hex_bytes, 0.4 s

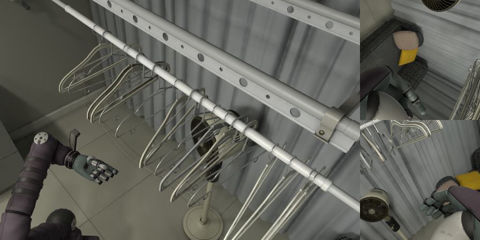R -174 810 271, -1 50 87, 100 5 -1, 114, tips 15 -24 137, 21 109 141, 4 109 141, -13 110 136, -28 111 118. L -206 801 561, 66 -51 -55, -66 -74 -10, 9, tips 15 -24 140, 15 -61 141, 7 -35 80, -9 -32 70, -22 -32 62. Camera 1962, 2 71 70, 100 -3 0

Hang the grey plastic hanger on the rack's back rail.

8008008008008008000008008008008008008008008008008008008008008008008966A9A015B19AC5ECEBE800800800800800800800800800800800800800800800
